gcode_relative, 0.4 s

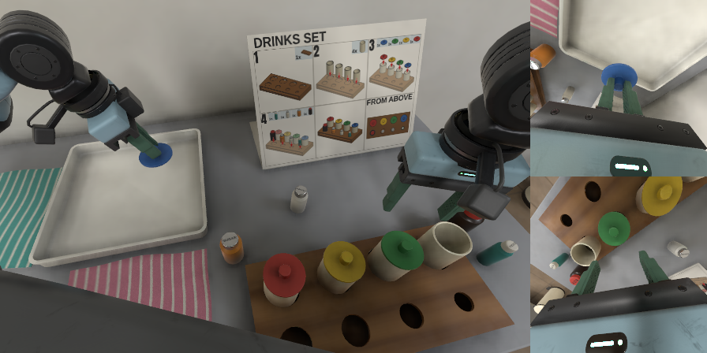R 428 -166 171, 0 -1 -100, -1 100 -1, 70. L 476 299 150, 21 -24 -95, 77 64 1, 17. Base. Head 12 52. Camera 193 16 488, 60 13 -79, 21 -98 0

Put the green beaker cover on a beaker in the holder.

T1 G91 G1 X0.1 Y0.0 Z-0.3 A0.0 B0.2 C0.0 S69.8
T2 G91 G1 X0.0 Y0.0 Z0.0 A0.0 B0.0 C0.0 S13.6
M100 (base) -4.8 -4.8 0.0
